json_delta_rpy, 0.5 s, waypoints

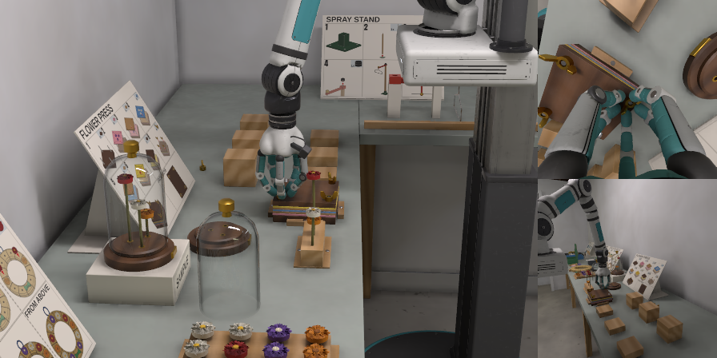R 426 271 73, 1 0 -100, 94 -35 1, 22, tips 0 -19 147, 18 -7 147, 11 15 146, -12 14 146, -18 -6 146. Base. Camera 293 1940 730, 9 -93 -35, -100 -9 -1

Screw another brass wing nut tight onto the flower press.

{"arm": {"position": {"x": 1.5, "y": 5.2, "z": 0.3}, "rotation": {"roll": 0.5, "pitch": 0.1, "yaw": -58.3}, "thumb": {"thumb_x": 0.0, "thumb_y": 0.6, "thumb_z": 0.2}, "index": {"index_x": 0.4, "index_y": 3.2, "index_z": -0.4}, "middle": {"middle_x": 0.0, "middle_y": -0.1, "middle_z": 1.0}, "ring": {"ring_x": -0.8, "ring_y": -1.1, "ring_z": 0.0}, "little": {"little_x": 0.3, "little_y": -0.3, "little_z": 0.1}}, "base": {"forward": -0.1, "left": 0.1, "turn_left": 0.0}}
